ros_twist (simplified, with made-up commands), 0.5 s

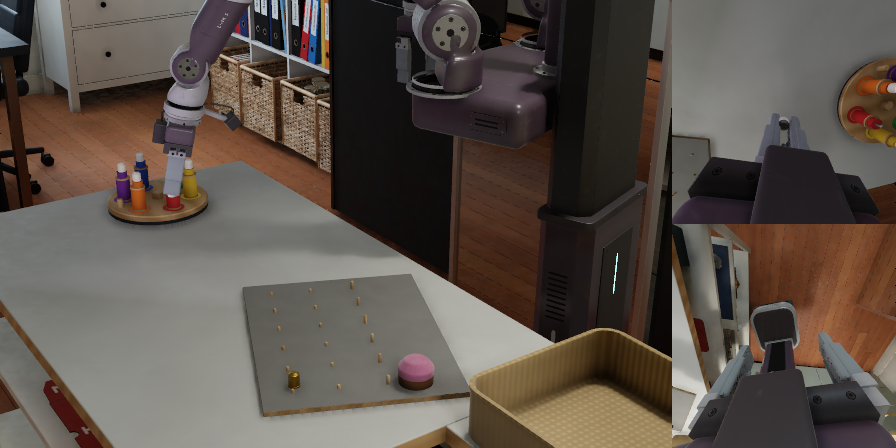R 328 -123 217, 0 0 -100, 0 -100 0, 94. L 420 509 131, 15 15 -98, 69 -72 -1, 15. Base. Camera -882 1661 789, 58 -71 -39, -78 -62 -1

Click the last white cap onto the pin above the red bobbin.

right_twist: {linear: {x: 0.000, y: 0.000, z: 0.000}, angular: {x: 0.00, y: 0.00, z: 0.00}}
right_gripper: {position: 0.094}
left_twist: {linear: {x: 0.176, y: -0.153, z: -0.002}, angular: {x: 0.00, y: 0.00, z: -0.34}}
left_gripper: {position: 0.000}
cmd_vel: {linear: {x: 0.000, y: 0.000}, angular: {z: 0.000}}
